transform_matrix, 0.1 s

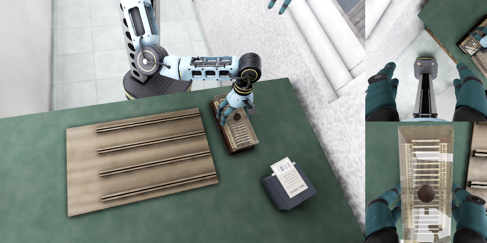R 567 -310 62, 20 -16 -97, -65 -76 -1, 88, tips 18 -51 132, 19 53 132, -19 53 132, -19 -52 132. L 494 -4 336, 0 0 -100, 0 -100 0, 112, tips 19 66 131, 19 -66 131, -19 -66 131, -19 66 131. Base. Camera 526 -727 759, -14 38 -92, 84 54 10
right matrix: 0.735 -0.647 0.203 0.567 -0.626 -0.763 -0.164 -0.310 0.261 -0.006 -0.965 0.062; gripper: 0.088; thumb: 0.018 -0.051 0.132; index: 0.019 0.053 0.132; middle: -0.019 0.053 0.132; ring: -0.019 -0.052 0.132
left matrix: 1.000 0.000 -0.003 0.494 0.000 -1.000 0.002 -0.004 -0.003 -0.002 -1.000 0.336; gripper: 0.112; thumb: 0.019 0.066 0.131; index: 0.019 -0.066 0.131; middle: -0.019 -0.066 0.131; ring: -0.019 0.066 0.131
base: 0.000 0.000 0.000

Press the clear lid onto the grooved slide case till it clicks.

right matrix: 0.737 -0.647 0.197 0.568 -0.624 -0.763 -0.170 -0.310 0.260 0.003 -0.966 0.062; gripper: 0.094; thumb: 0.018 -0.055 0.132; index: 0.019 0.057 0.132; middle: -0.019 0.057 0.132; ring: -0.019 -0.056 0.132
left matrix: 1.000 0.000 -0.002 0.494 0.000 -1.000 0.001 -0.004 -0.002 -0.001 -1.000 0.335
